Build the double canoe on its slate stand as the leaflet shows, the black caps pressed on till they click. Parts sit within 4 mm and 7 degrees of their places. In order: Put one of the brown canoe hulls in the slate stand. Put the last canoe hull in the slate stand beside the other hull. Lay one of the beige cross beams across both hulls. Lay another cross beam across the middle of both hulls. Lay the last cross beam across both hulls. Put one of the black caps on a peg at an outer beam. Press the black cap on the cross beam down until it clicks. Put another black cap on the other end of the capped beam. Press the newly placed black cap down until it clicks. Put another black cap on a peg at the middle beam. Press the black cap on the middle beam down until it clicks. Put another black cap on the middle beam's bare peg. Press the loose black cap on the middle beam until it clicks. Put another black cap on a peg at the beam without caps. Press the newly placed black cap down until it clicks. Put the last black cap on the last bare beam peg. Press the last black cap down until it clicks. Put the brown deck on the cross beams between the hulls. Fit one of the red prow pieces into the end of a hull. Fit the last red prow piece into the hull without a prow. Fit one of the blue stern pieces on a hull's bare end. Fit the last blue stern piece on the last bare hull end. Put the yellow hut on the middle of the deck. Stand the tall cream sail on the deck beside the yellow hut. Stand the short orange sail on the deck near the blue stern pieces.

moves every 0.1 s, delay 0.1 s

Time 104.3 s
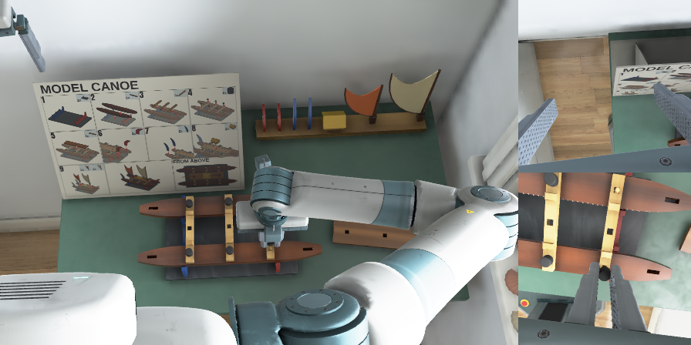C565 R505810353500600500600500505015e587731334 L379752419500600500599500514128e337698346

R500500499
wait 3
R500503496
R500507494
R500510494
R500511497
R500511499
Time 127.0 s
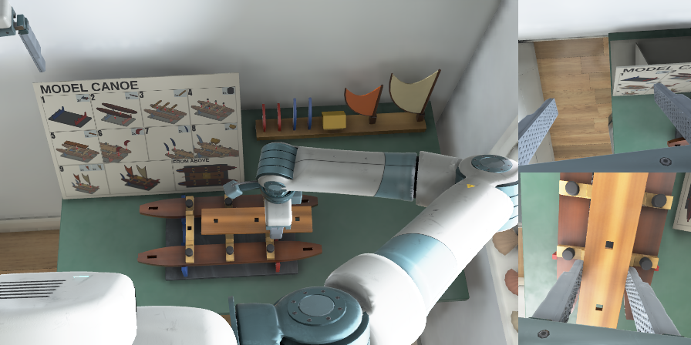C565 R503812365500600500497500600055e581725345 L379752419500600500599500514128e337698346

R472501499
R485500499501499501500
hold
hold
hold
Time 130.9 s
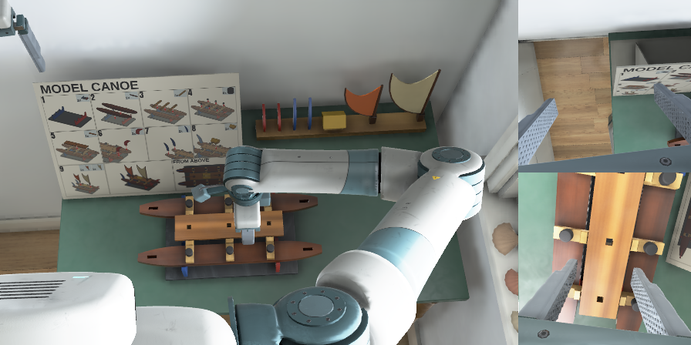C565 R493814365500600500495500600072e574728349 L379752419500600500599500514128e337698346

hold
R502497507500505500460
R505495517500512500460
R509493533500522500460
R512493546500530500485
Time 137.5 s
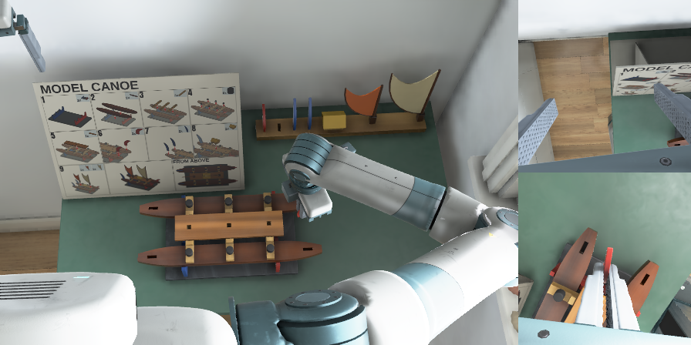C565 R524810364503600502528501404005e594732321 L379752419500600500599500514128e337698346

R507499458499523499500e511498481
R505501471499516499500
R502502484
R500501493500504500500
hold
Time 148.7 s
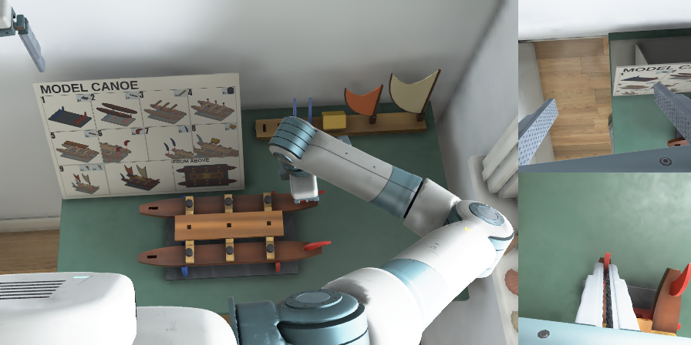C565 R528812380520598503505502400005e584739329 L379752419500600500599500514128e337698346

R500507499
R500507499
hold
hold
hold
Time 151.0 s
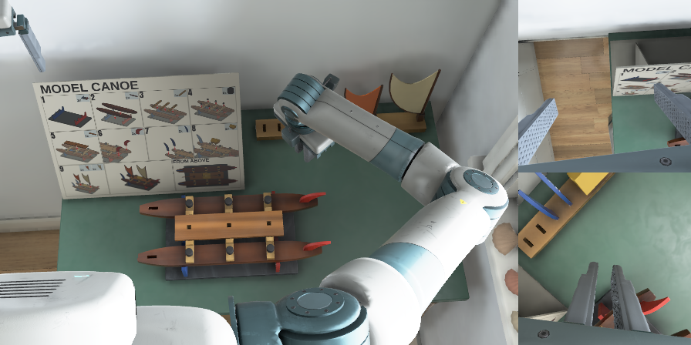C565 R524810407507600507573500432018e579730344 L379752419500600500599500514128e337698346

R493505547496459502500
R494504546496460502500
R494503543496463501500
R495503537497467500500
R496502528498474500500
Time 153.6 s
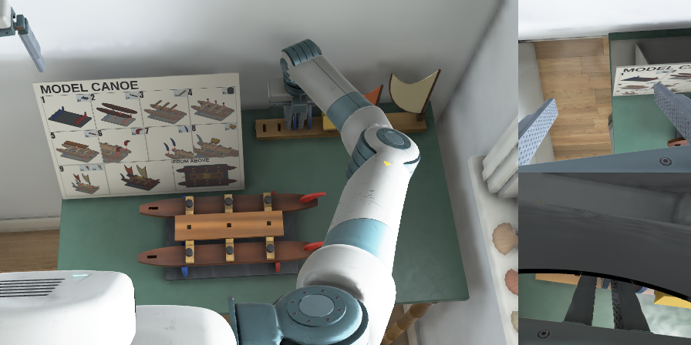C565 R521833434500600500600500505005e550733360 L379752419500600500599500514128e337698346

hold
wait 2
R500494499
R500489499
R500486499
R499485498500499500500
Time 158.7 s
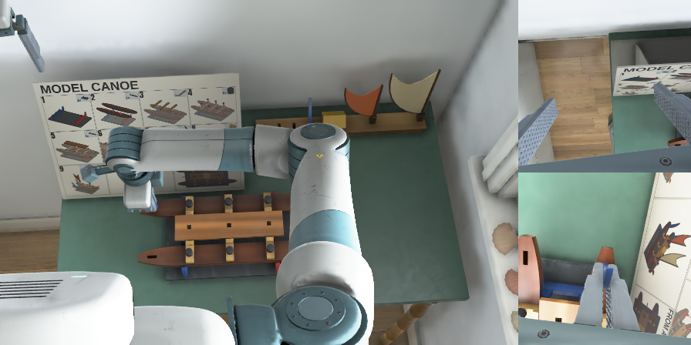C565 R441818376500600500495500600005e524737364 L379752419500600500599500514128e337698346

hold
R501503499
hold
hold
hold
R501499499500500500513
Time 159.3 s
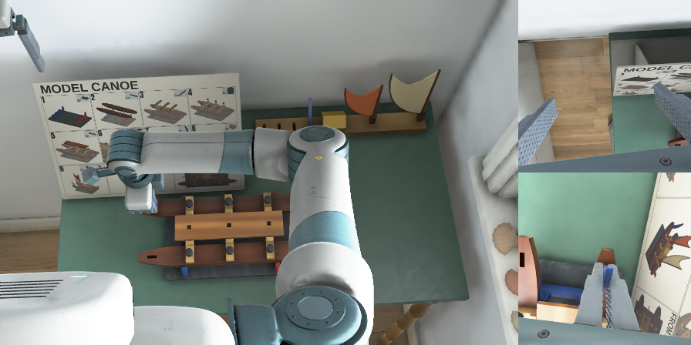C565 R441820376500600500495500600005e524738364 L379752419500600500599500514128e337698346

hold
hold
hold
hold
hold
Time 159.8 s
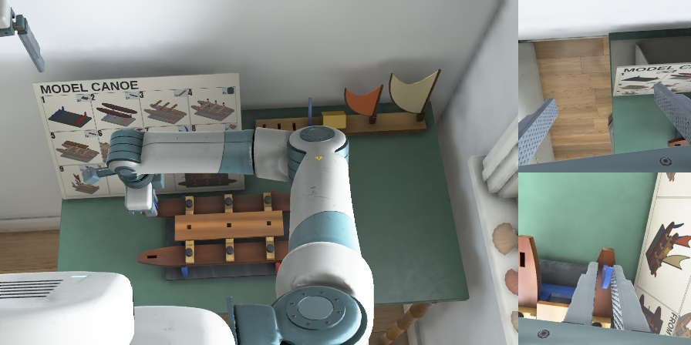C565 R441820376500600500495500600018e524738364 L379752419500600500599500514128e337698346

hold
hold
hold
hold
R500491499
R500481499e500489507
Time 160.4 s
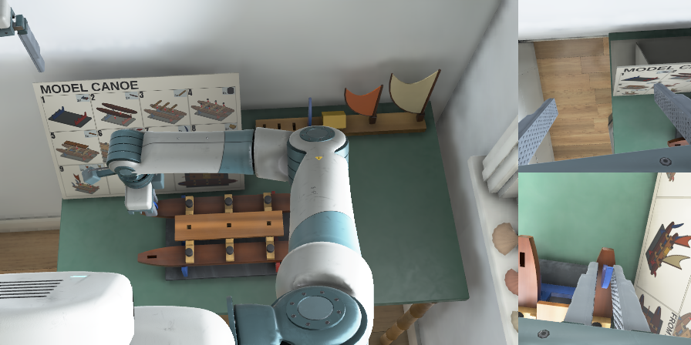C565 R441820376500600500495500600018e524738364 L379752419500600500599500514128e337698346

R500465500
R502454500500501500500
R506452503500503501500
R514458507500506501500
R527472516500513502500
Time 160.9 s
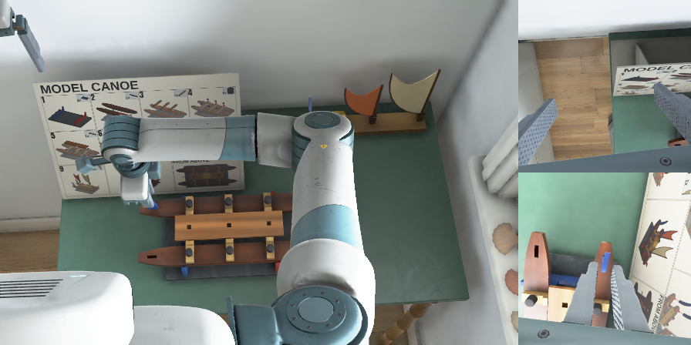C565 R442804377499600500498500600018e528730368 L379753419500600500599500514128e337698346

R539484524500520503500
R549493531500525504500
R554496534501527505500
R556496536501528505500
R556496537502528505500
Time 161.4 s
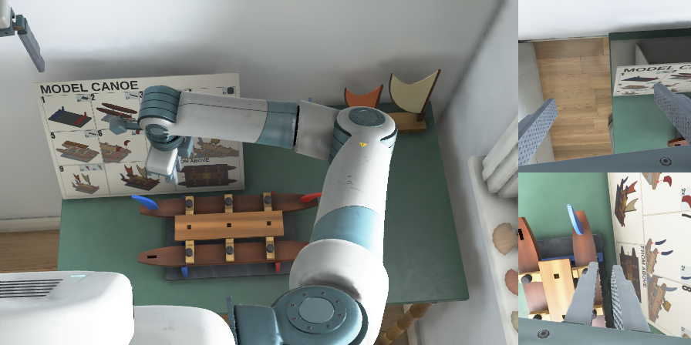C565 R460798389494600502530500596018e548727364 L379752419500600500599500514128e337698346

R555496537502528504500e545491485
R555498537503528504500
R556498537504528504500
R556500537504528504500
R556505537504528503500
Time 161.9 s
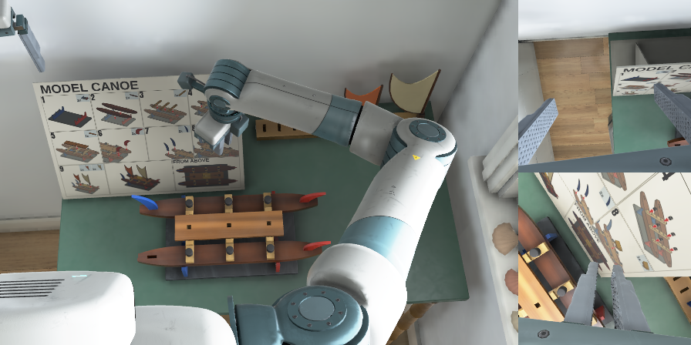C565 R485797405490599509567500575018e567724357 L379752419500600500599500514128e337698346

R555512536504528503500
R554516536505528502500
R554519536505527502500
R554521535505526502500e510503490
R553522534505526501500
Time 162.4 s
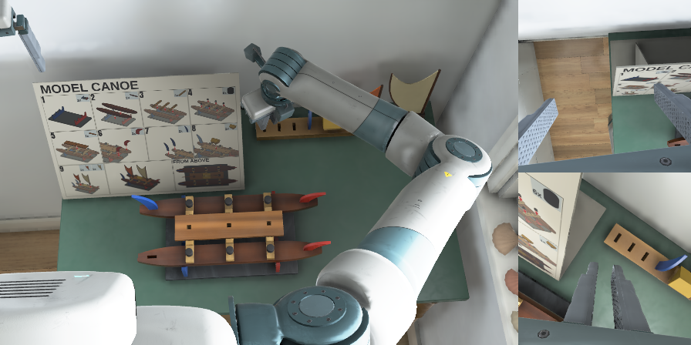C565 R509803422491598519591500541018e576725350 L379752419500600500599500514128e337698346

R549520532505524501500
R544517527504522500500
R534513521504517500500
R522508514503511500500
R512504507502506500500
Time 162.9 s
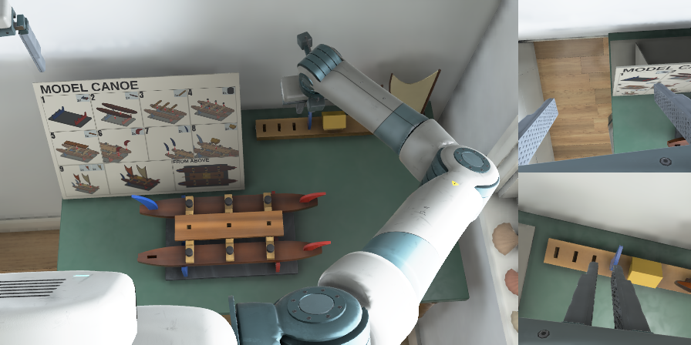C565 R528812434497596526600500509018e577727347 L379752419500600500599500514128e337698346

hold
hold
hold
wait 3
R498498498
hold
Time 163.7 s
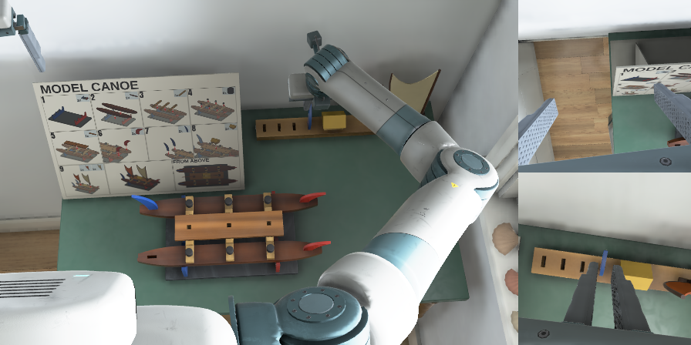C565 R530812435498596527600500505018e577727347 L379752419500600500599500514128e337698346

hold
hold
R499505499
R499513499
R499525499
R499532499
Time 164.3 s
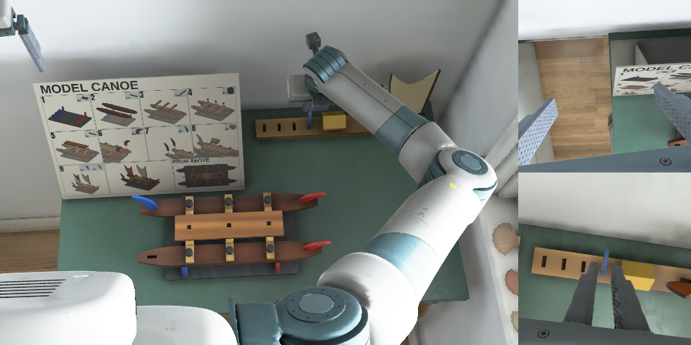C565 R530815435498596527600500505018e575729347 L379752419500600500599500514128e337698346

R499535499
R500533499
R499526499
R500518499
hold
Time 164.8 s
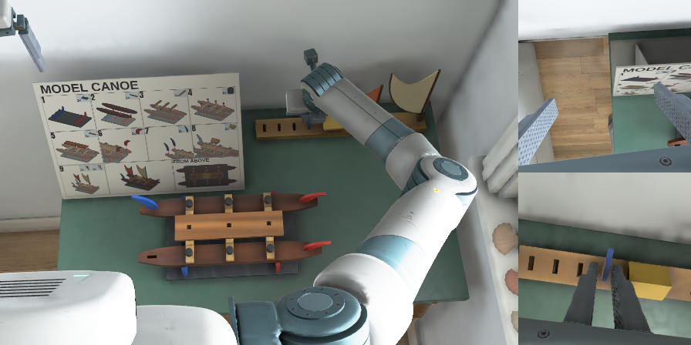C565 R530829436498596527600500506018e570735347 L379752419500600500599500514128e337698346

R500503498
hold
hold
hold
R500499499500501500482
hold
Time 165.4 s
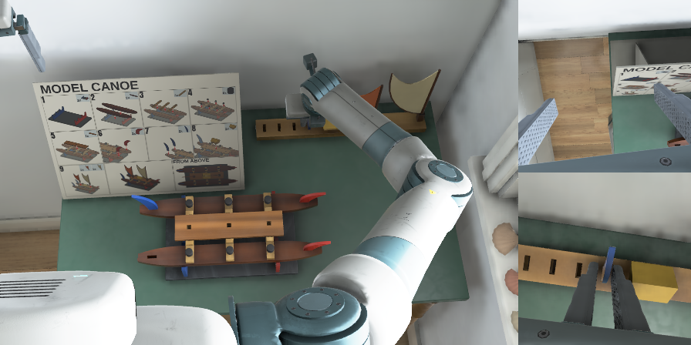C565 R530831435498596527600500505018e569736347 L379752419500600500599500514128e337698346

hold
hold
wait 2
R500494499e500496504
R500489499
R500485500
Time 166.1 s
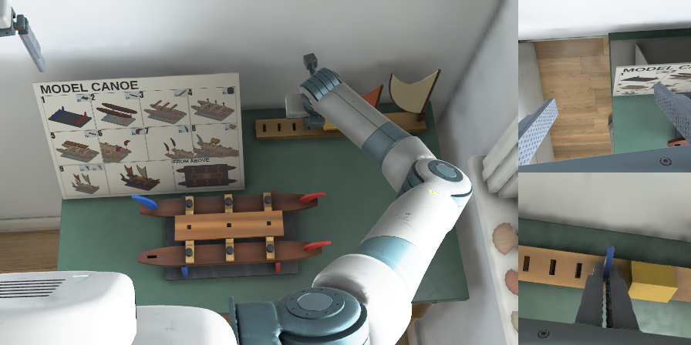C565 R530831435499596527600500505005e570735347 L379752419500600500599500514128e337698346

R498485498500499500500
R494485495500497500500
R488484489500494500500
R477483477500489500500
R466482466500483500500
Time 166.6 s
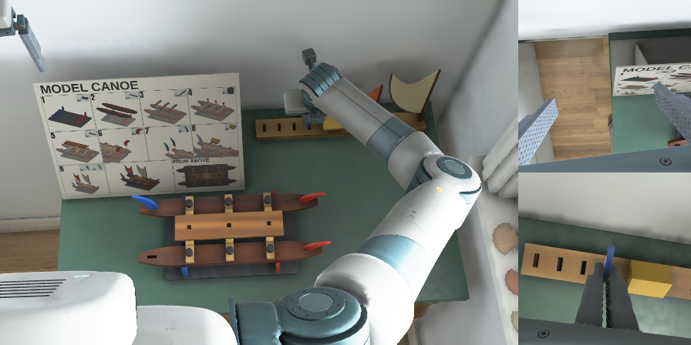C565 R527824433498596527600500509005e574732346 L379752419500600500599500514128e337698346

R456481457500478500500
R453481453500476500500
R451481452500475500500e505496498
R451482451499475500500e502496501
R451482452499475500500e499497504
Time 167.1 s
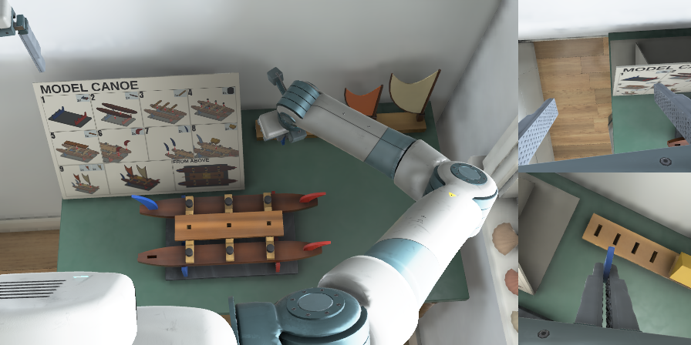C565 R508816415489596526591499541005e578731343 L379752419500600500599500514128e337698346

R451483451499475500500e495500505
R451483451499475501500e492501506
R451484450499475501500e488503508
R451485450499475500500e485504510
R451487450500475500500e481506511
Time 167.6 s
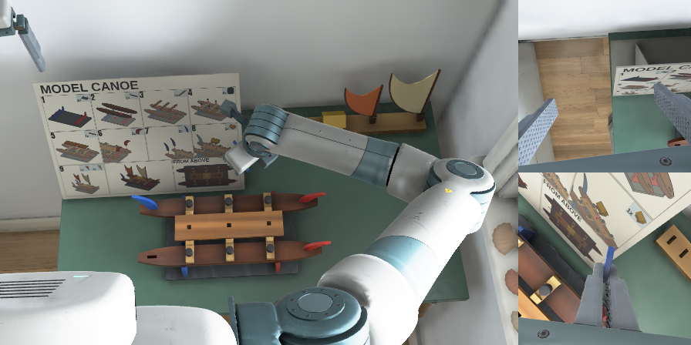C565 R487809394480596519569500572005e575731346 L379752419500600500599500514128e337698346

R450488450500475500500
R451490450500475500500
R450493449499475500500
R451497449499475500500
R451500449500475500500
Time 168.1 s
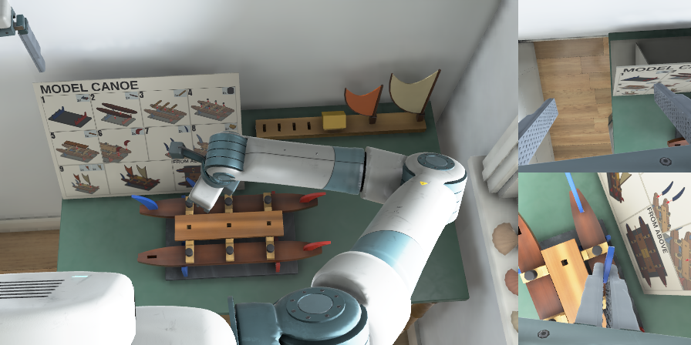C565 R465805373475596511538500593005e564736351 L379752419500600500599500514128e337698346

R452503450500475500500
R455505453500476501500
R461507458500479501500
R471507468500484500500
R480506477500489500500e478504506
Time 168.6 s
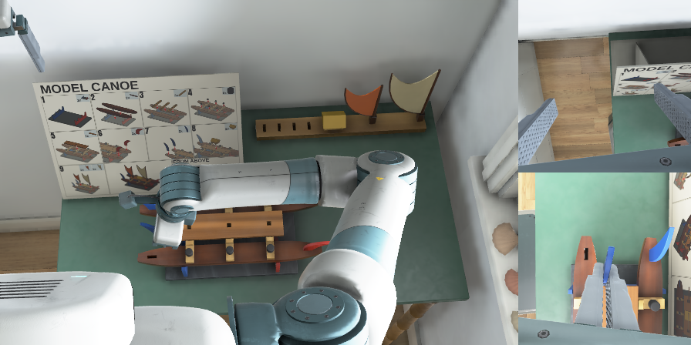C565 R445808353472596501503499600005e547742354 L379752419500600500599500514128e337698346

R489503488
hold
hold
R501499499
hold
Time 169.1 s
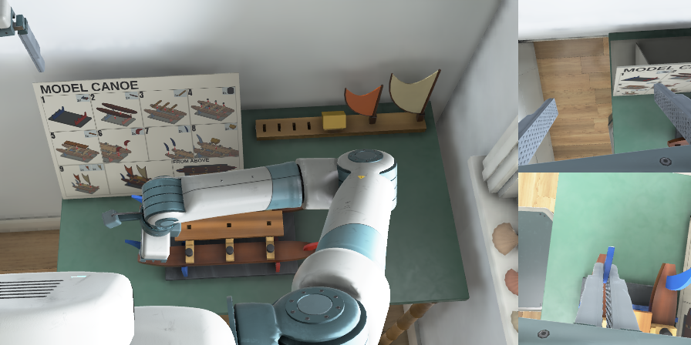C565 R441809349472596499496499600005e544742355 L379752419500600500599500514128e337698346

hold
hold
hold
hold
R502500500
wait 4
R500507498
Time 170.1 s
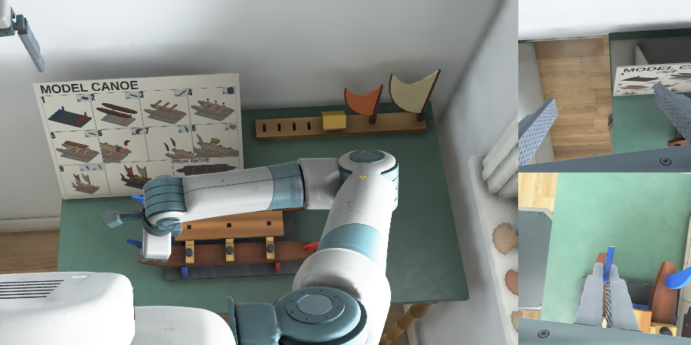C565 R442809349472596499496499600005e545742355 L379752419500600500599500514128e337698346

R500515498
R500518498
R501514499
R501508499
hold
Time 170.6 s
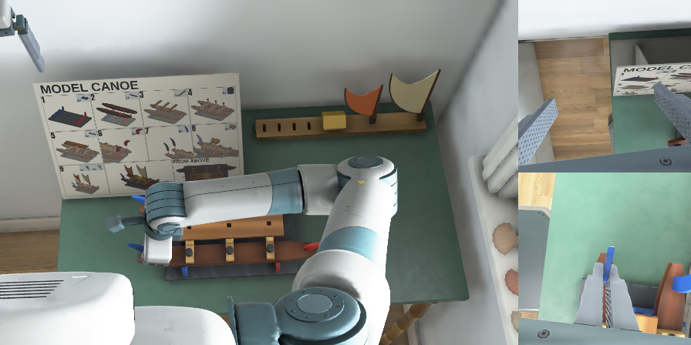C565 R442815349472596499496500600005e545745353 L379752419500600500599500514128e337698346

hold
hold
R500504500
R500507500
R500507499
R500504499500500500500
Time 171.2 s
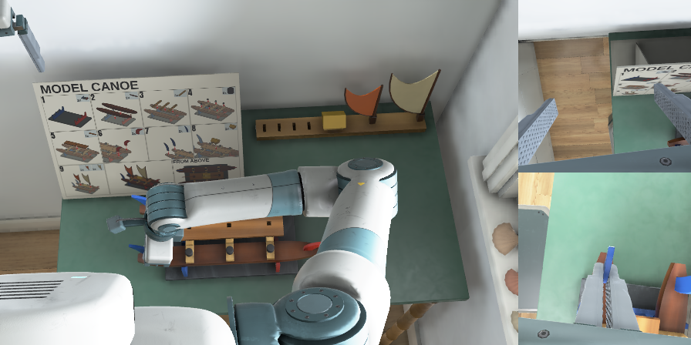C565 R442817349473596499496500600005e544745352 L379752419500600500599500514128e337698346

R501501499
hold
hold
R500499499500500500513
hold
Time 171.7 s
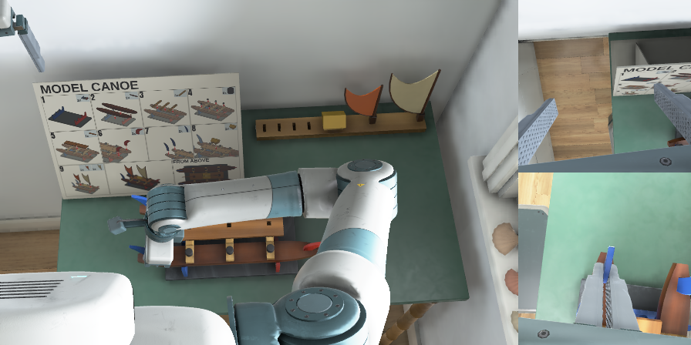C565 R442818349473596499496500600018e545746352 L379752419500600500599500514128e337698346

hold
hold
hold
hold
hold
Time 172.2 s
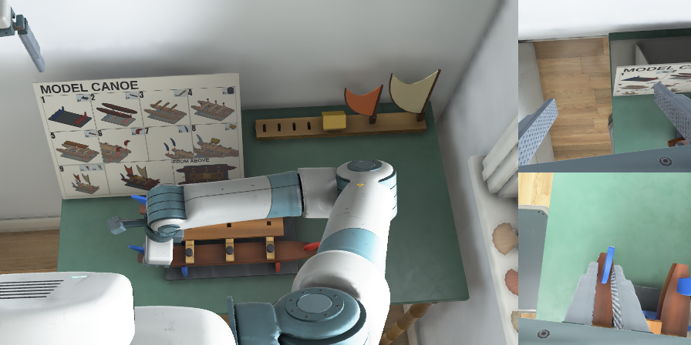C565 R441818349473596499496500600018e544746352 L379752419500600500599500514128e337698346

hold
hold
hold
R501490499500500500540
R501480499500500500540
R501464500500500500539
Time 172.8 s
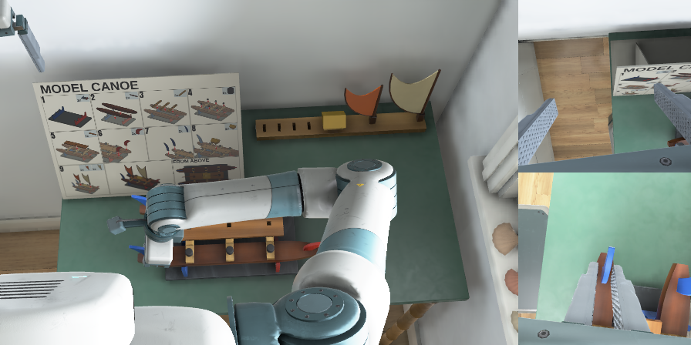C565 R442816349473596499496500600041e545745353 L379752419500600500599500514128e337698346

R502454500
R507456505500503501500
R515467511500507502500
R529485521500513503500
R541499531500518504500
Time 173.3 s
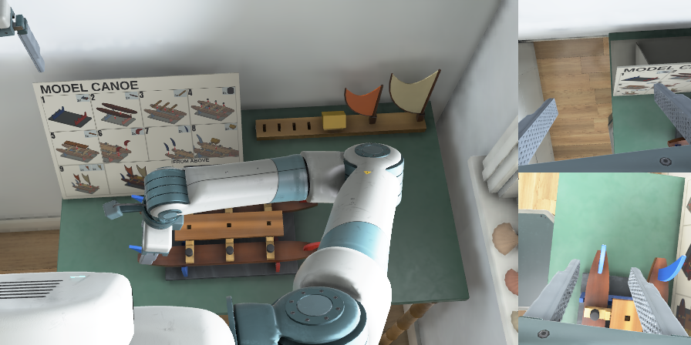C565 R445800352471596501501500600065e551738356 L379753419500600500599500514128e337698346

R550508538500522504500
R553510541501523505500
R554510543502524505500
R555511543503525505500e549487472
R555511543503525505500
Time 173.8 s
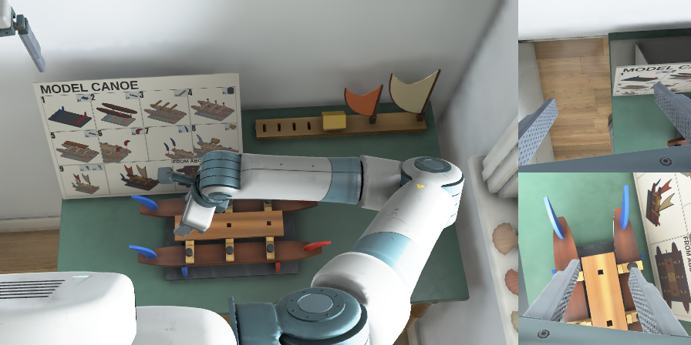C565 R466803369467594512534500594065e574734344 L379752419500600500599500514128e337698346

R555511543503525505500
R556511543503524504500
R556511543503524504500
R556510543504525504500
R556510543505525503500
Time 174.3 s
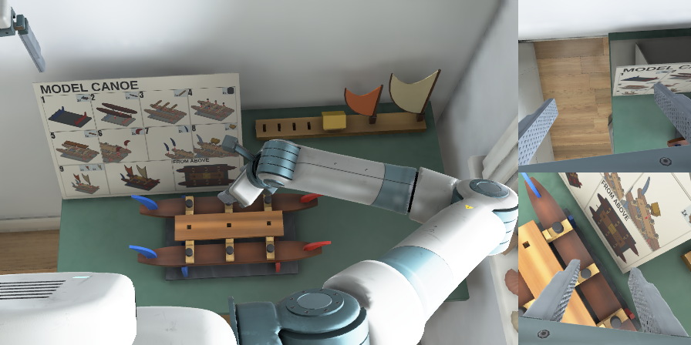C565 R491809388468591528566501575065e589729333 L379752419500600500599500514128e337698346

R557510543505525503500
R557510543505525503500
R558510543505525502500e508498490
R557510542505524502500
R558510543505524502500
